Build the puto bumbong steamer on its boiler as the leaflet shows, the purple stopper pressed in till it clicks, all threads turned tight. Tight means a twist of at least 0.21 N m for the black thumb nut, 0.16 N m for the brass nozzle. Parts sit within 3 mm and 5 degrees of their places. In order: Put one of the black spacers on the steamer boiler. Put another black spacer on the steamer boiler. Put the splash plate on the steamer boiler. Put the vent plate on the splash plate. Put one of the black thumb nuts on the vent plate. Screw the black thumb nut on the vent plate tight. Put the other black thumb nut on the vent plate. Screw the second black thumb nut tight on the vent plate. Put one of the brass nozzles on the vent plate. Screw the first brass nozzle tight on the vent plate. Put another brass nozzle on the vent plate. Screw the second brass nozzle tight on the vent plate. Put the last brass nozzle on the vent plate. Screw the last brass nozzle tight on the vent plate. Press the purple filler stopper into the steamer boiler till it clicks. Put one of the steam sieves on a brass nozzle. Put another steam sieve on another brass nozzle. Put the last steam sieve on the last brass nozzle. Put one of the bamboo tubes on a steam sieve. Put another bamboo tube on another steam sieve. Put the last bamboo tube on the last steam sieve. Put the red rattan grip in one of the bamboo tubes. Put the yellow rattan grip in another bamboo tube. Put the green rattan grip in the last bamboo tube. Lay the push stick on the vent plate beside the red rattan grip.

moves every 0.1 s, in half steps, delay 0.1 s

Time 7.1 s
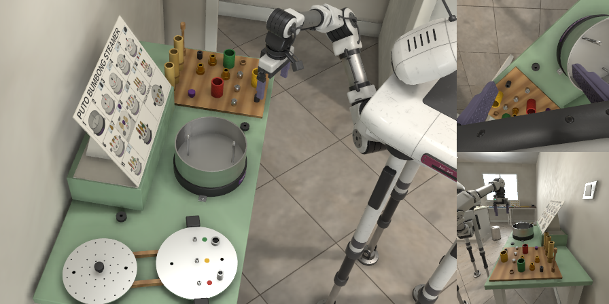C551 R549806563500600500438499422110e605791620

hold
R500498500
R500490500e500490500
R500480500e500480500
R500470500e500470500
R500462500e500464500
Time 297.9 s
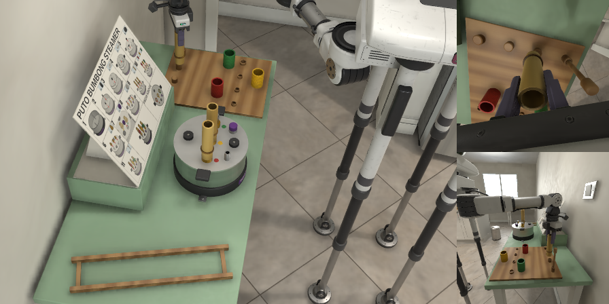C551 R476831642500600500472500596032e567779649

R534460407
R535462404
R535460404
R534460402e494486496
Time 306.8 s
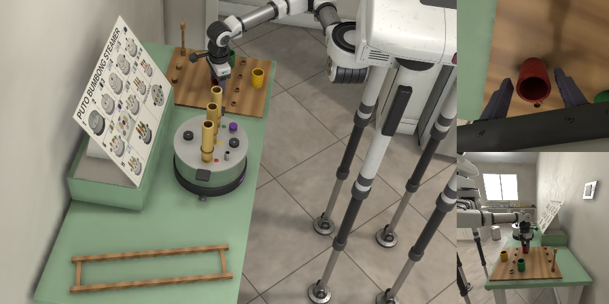C551 R509860616500600500463500593061e590791656

hold
R500500500500500500460
R500500500500500500460
R500500500500500500460
hold
R500498500500500500460
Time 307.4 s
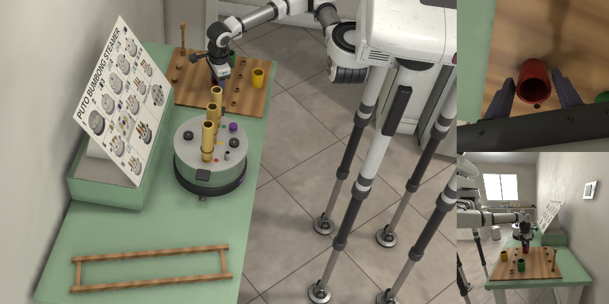C551 R509860616500600500463500593043e590791656

R500500500500500500490
R500500500500500500490
R500500500500500500490
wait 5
R501474497
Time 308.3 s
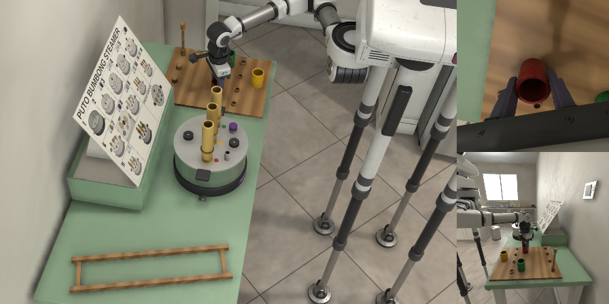C551 R509860616500600500463500593042e590791656

R502448490e504482503
R500428471
R499420450
R498414439500500500500
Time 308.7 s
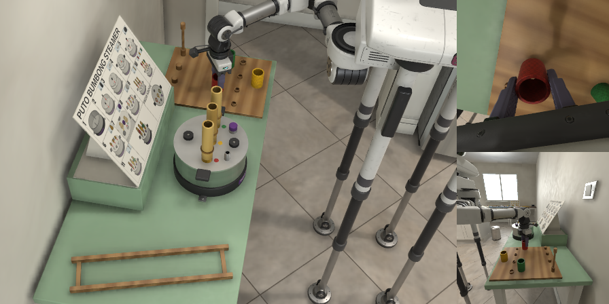C551 R509848612500600500463500593042e587785655

R500416434
R500416434
R498416435
R498414435
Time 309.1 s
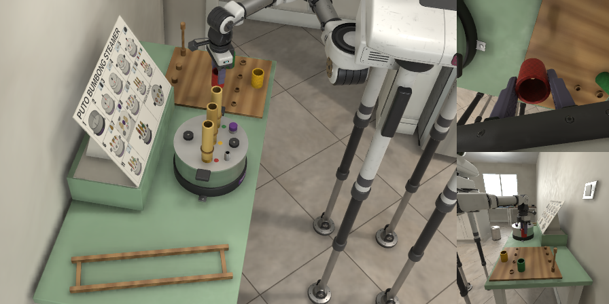C551 R509830597500600500463499593042e579775653

R499414432
R498416435e451452475
R498416435e452454474
R498416435e452452467
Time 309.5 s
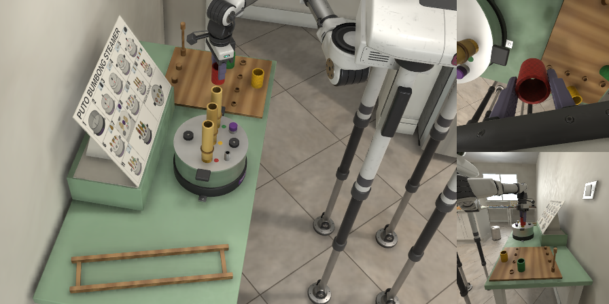C551 R509811583500600500463500593042e569764648

R499416432
R499420428
R499428421
R497444413
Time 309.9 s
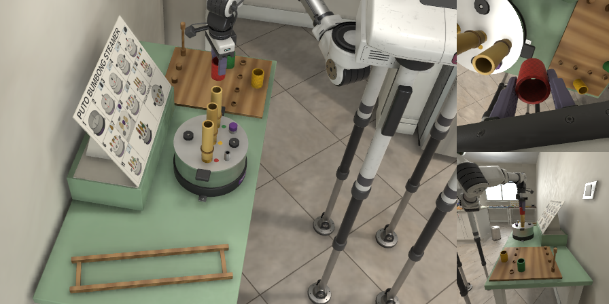C551 R509793568500600500463500593042e559752638

R496458402
R498470397
R499476394e432480426
R497480395e426498422
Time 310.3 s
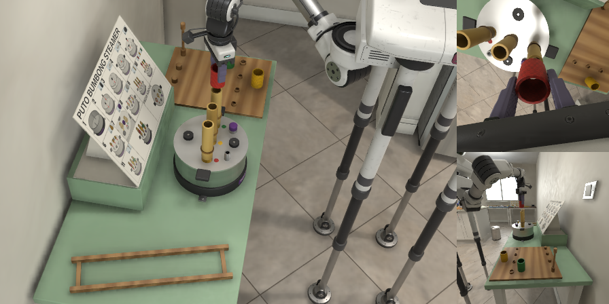C551 R508785546500600500463500593042e545744624

R496482398500500500500e436492420
R498488410e455484426
R501496427e460502442
R499512456e462528467
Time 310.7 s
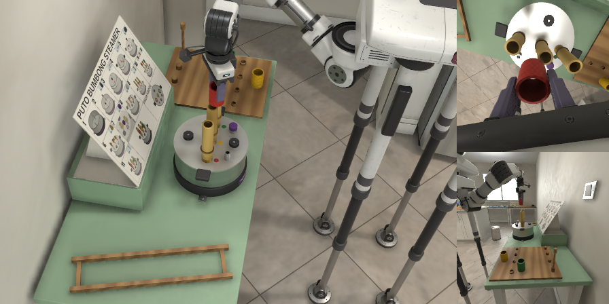C551 R508781526500600501463499593042e534743608

R497522479498500501500e476530487
R499516494e491516500
hold
hold
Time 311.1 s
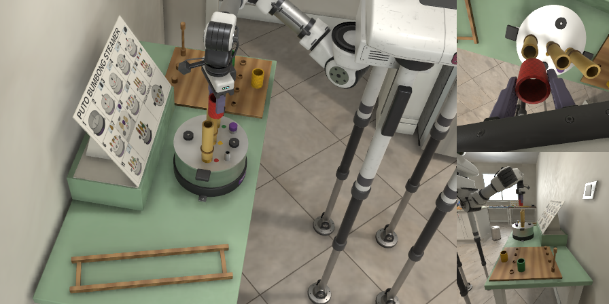C551 R507784521500600500463500593042e530747606

hold
hold
R495510498497500508500
R491520495493500514500
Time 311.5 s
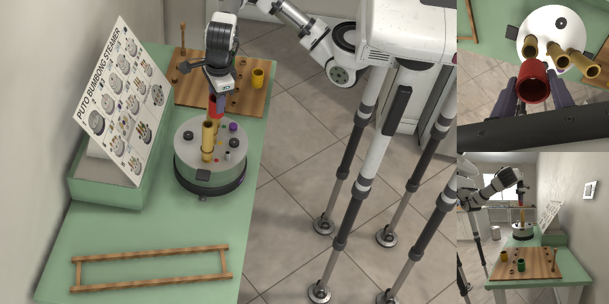C551 R507785521498600499463500593042e531747607

R489526496492500517500
R489528494491500519500
R491526495494500516500
R495520498495500509500
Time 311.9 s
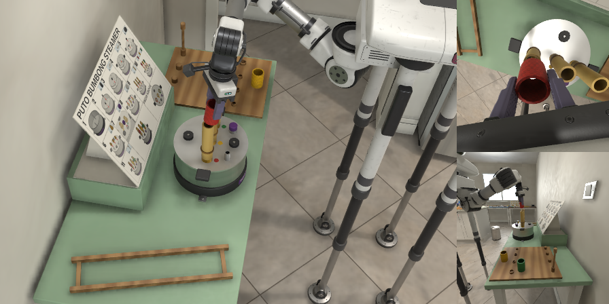C551 R505791520485599494463500593042e532749611

R495514498
R495508498
R495506498
R495504498
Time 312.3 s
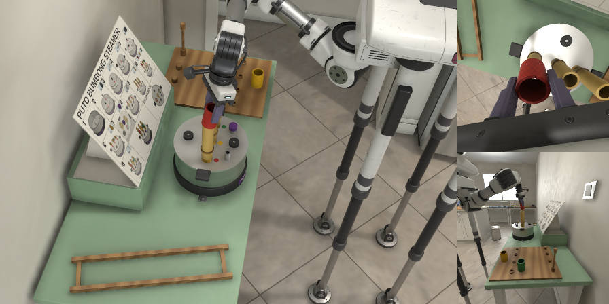C551 R504793520484598493463501593042e532750611

R495504498
R496504497502500499500
R497508499502500495500
R497510499504500489500
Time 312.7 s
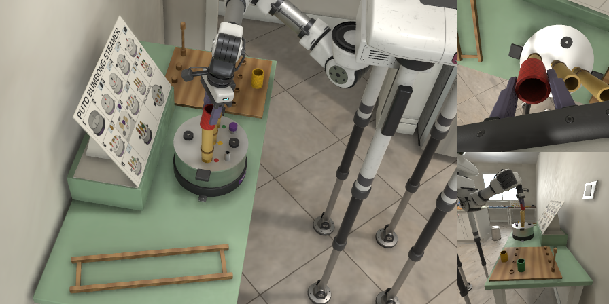C551 R503794519486599494463501593042e531751610

R497512499507500486500
R497510499509500482500
R497508499508500483500
R497506499504500489500
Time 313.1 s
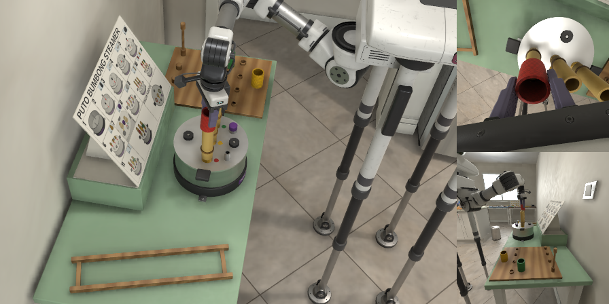C551 R502797519497600499463500593042e528752606

R499502498502500495500
R500500500
hold
hold
R500522500
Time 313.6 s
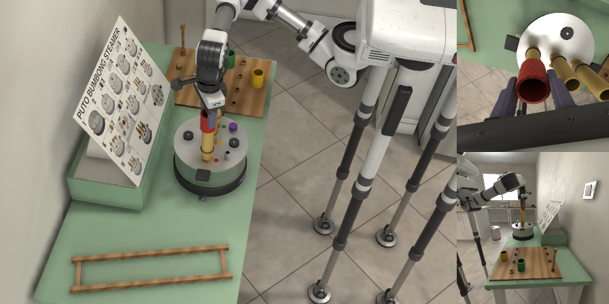C551 R502797519500600500463500593042e527752605

R500544500
R498558501
R499562503
R500564500
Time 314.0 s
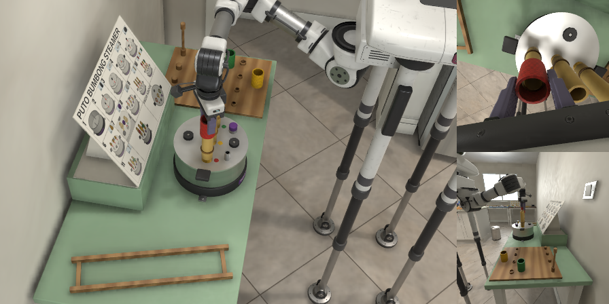C551 R502807519500600500463500593042e526757606

R500560500
R500546500
R500530500498500501519
R501514502
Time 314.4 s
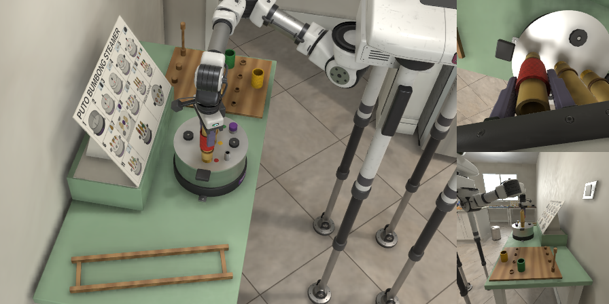C551 R502818519500600500463500593042e525762607

hold
hold
hold
hold
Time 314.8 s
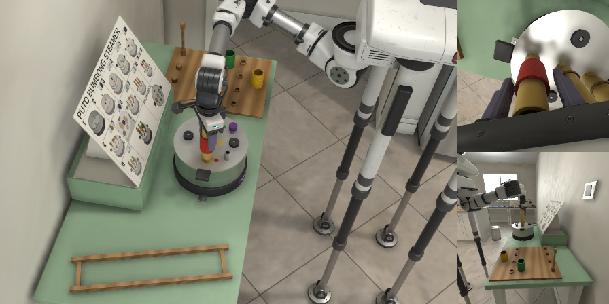C551 R502819519500600499463500593061e525762608

hold
hold
R500476500
R500452500
R500434500e506476493
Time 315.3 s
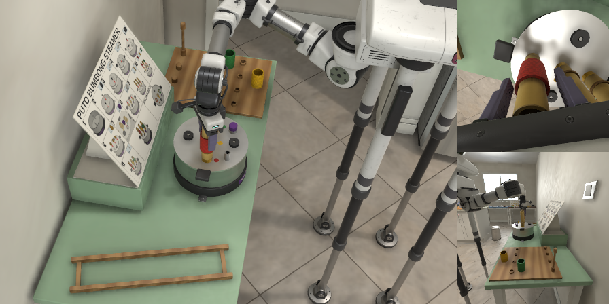C551 R502816519499600499463501593061e526759607

R500426500502500499500e506474493
R502426504
R505436511
R513460533
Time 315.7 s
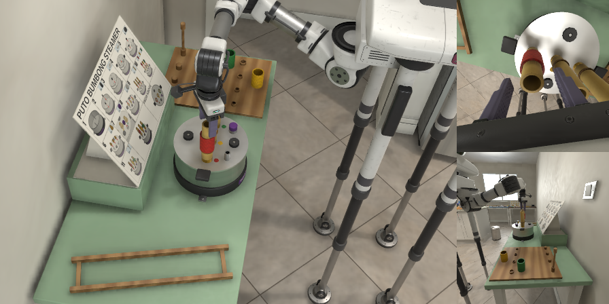C551 R502800520500600500463500593061e528753607

R521482559500498500500
R531494580
R536500591500498500500
R537502598
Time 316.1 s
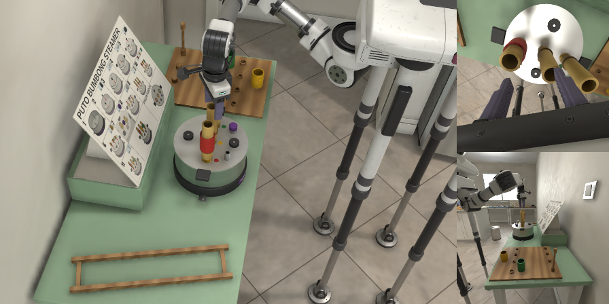C551 R507796534499600500462500593061e537754621

R537506598499498498500
R538514595e569536576
R538524595502498499500e582522572
R536536591502496499500e595508566
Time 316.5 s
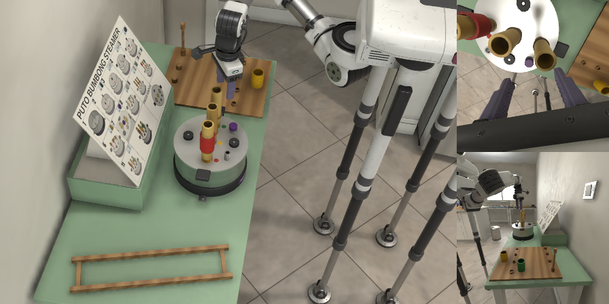C551 R516799554500600499461501592061e554760638

R534544588
R533550586
R533552586500498500500
R533552584e606520539
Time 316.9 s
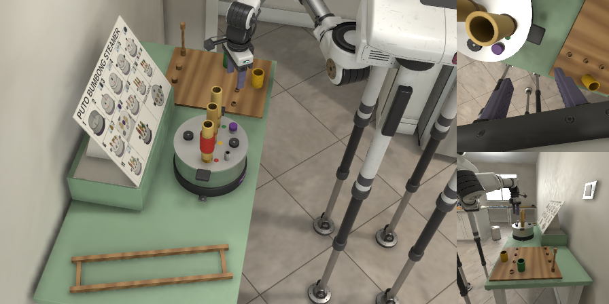C551 R523808574500600499460500591061e574768650

R533552584502498499500e609512531
R533550586502498499500
R533550584
R533550584500498500500
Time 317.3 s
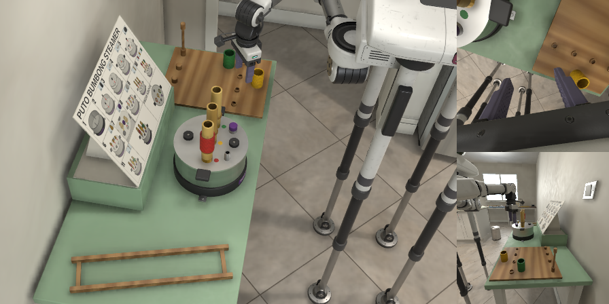C551 R530820592500600500458500591061e597774656

R533552584
R533552584500498500500
R533550584
R533550584502498499500
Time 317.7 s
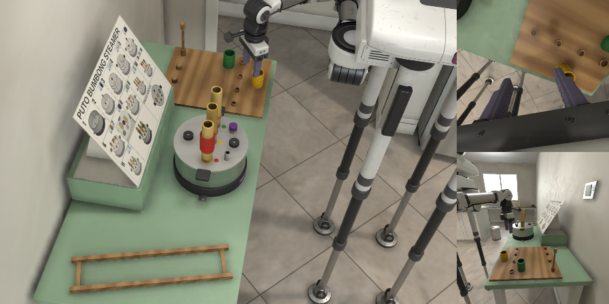C551 R538831610500600499457501590061e618784655

R532550582
R527550571
R520546557500498500500
R511538532
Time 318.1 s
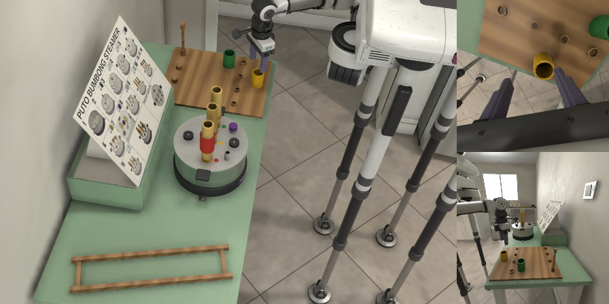C551 R544842627500600499456501590061e632790651

R506530513
R502516504
hold
R500500500
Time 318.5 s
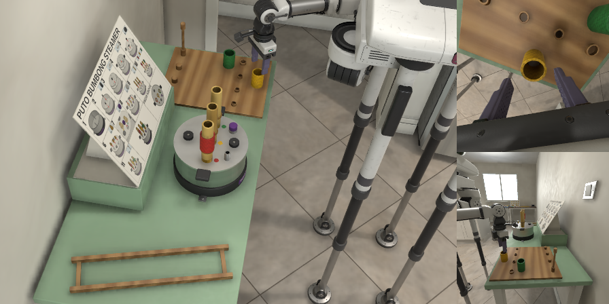C551 R545847630500600499455501589061e633792651

hold
hold
R497518499
R497538499503500501500
R499550498e503530496
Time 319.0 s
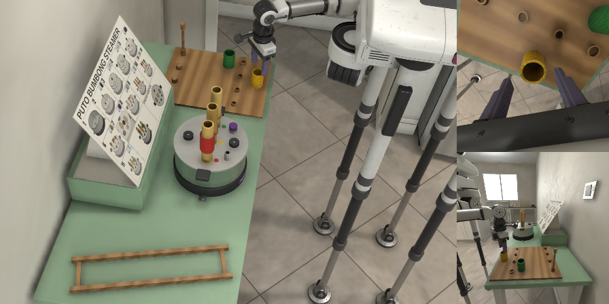C551 R545851630500600500455500589061e633794651

R499550498
R500540500
R500528500
R500514500
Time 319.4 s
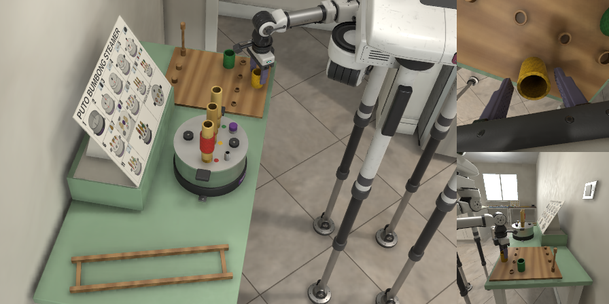C551 R545860630500600501455499589061e633798650

hold
R500500500
R500500500500500500460
R500500500500500500460
R500500500500500500460
hold
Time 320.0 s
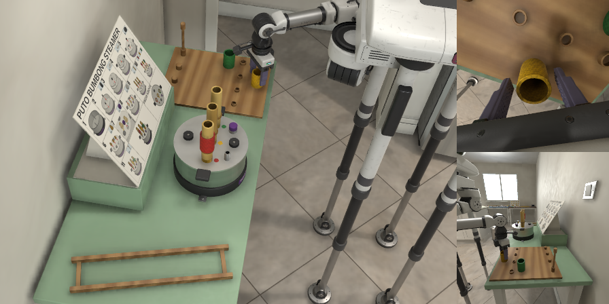C551 R545861630500600501455499589051e633799650

R500500500500500500460
R500500500500500500490
R500500500500500500490
R500500500500500500490
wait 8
R498476496
R497450488
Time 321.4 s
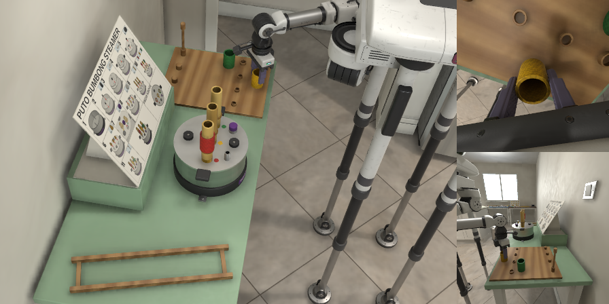C551 R545860630500600501455499589042e633798650

R489436468
R478432444
R472430431
R472430427e427474519
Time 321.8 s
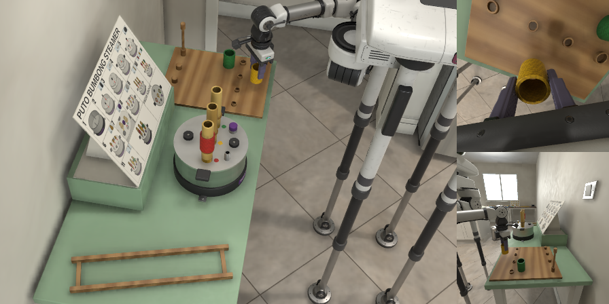C551 R541846621500600501455499589042e624791654

R474430426
R474430426
R472430427
R472430425
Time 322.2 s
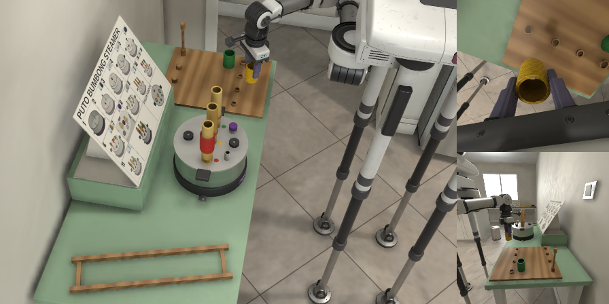C551 R536831605500600501455499589042e607783656

R472430425
R472430425
R472432427
R472432427
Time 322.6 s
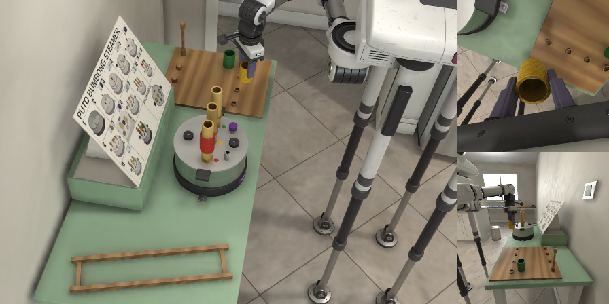C551 R529815589500600501455499589042e587770654

R470430426
R470430426
R472432425
R472432425
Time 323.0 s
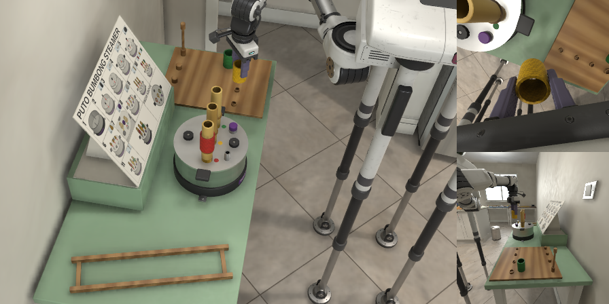C551 R523800572500600501455499589042e569757646

R470438421
R468444418
R467452414
R467460414e434466429
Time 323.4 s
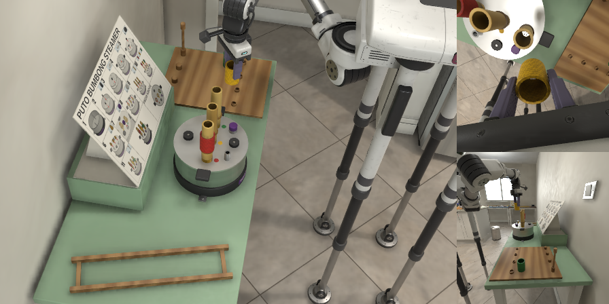C551 R516787555500600500455500589042e555745632

R471474423e429496438
R478488438e440512451
R487506462e462512471
R494518483
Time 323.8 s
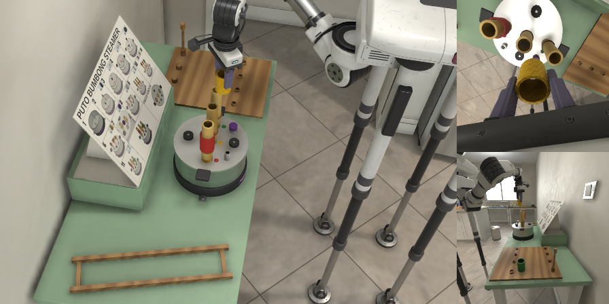C551 R511782540500600500455500589042e543745621

R497514495
hold
hold
R500500500
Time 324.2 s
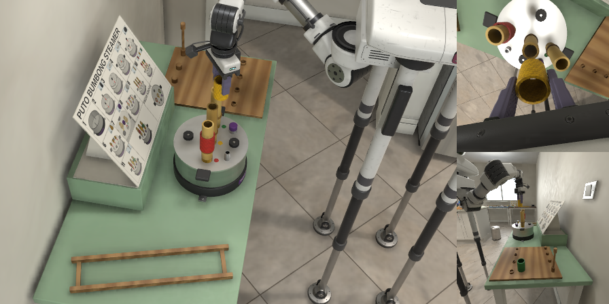C551 R510784538500600500455500589042e542746621

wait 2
R495510498496500506500
R491520495493500512500
R489526496491500518500
R489526494489500518500
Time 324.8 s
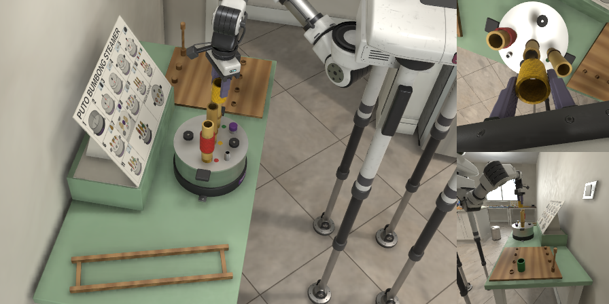C551 R509788538492600496455500589042e543748624

R489522496492500515500
R492518497495500509500
R495514498
R495510498
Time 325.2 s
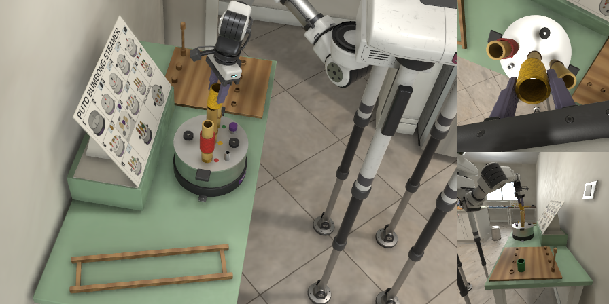C551 R507792537484598492455500589042e544751627

R496508497
R496506497
R496504497
R496504497
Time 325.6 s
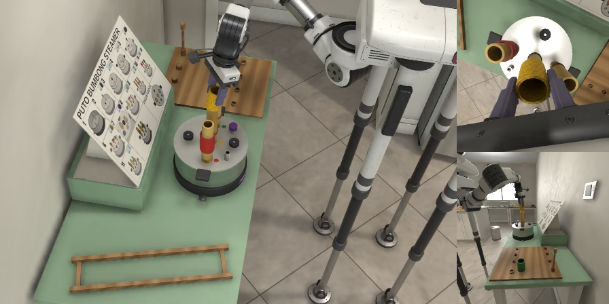C551 R506794536484598492455500589042e543751626

R497506499502500495500
R497510499504500489500
R496512497508500485500
R496510497509500482500
